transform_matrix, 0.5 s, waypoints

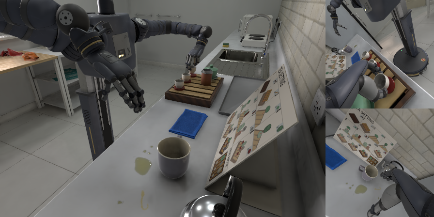R 388 -412 1125, 0 0 -100, 100 0 0, 96, tips 15 -12 123, 21 106 124, 4 106 125, -13 107 122, -28 104 102. L 367 355 999, -1 0 -100, 27 96 0, 42, tips 15 -18 124, 24 -74 126, 6 -76 125, -10 -42 56, -22 -42 51. Base. Camera 681 -808 1364, -35 80 -48, 92 40 0
right matrix: 0.000 1.000 0.000 0.388 1.000 0.000 0.000 -0.412 0.000 0.000 -1.000 1.125; gripper: 0.096; thumb: 0.015 -0.012 0.123; index: 0.021 0.106 0.124; middle: 0.004 0.106 0.125; ring: -0.013 0.107 0.122; little: -0.028 0.104 0.102
left matrix: -0.963 0.270 -0.007 0.367 0.270 0.963 0.000 0.355 0.007 -0.002 -1.000 0.999; gripper: 0.042; thumb: 0.015 -0.018 0.124; index: 0.024 -0.074 0.126; middle: 0.006 -0.076 0.125; ring: -0.010 -0.042 0.056; little: -0.022 -0.042 0.051
base: 0.000 0.000 0.000

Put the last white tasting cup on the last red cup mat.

left matrix: -0.963 0.270 -0.014 0.368 0.270 0.963 -0.003 0.355 0.013 -0.006 -1.000 0.985; gripper: 0.044; thumb: 0.015 -0.016 0.124; index: 0.024 -0.076 0.126; middle: 0.006 -0.078 0.125; little: -0.021 -0.041 0.051
